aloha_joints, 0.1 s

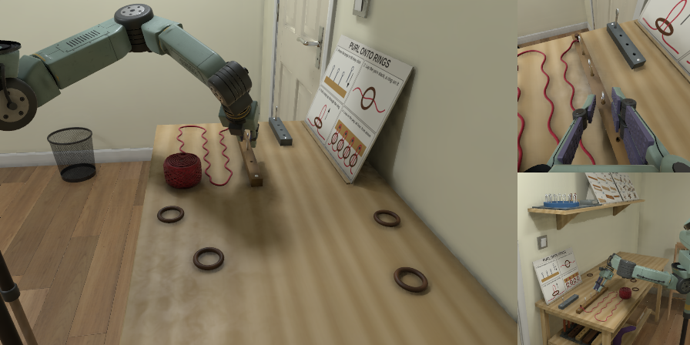R joints -19 109 96 108 106 105 -128, 736 -168 68, 49 44 -75, 67 -74 0, 26. Torso joints 586. Base. Camera 221 -908 462, 53 70 -49, 81 -59 4
[-0.325, 1.895, 1.682, 1.887, 1.852, 1.829, -2.231, 0.22, 0.586, 0.000, 0.000, 0.000]

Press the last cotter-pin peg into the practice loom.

[-0.320, 1.923, 1.653, 1.833, 1.820, 1.849, -2.196, 0.22, 0.585, 0.000, 0.000, 0.000]
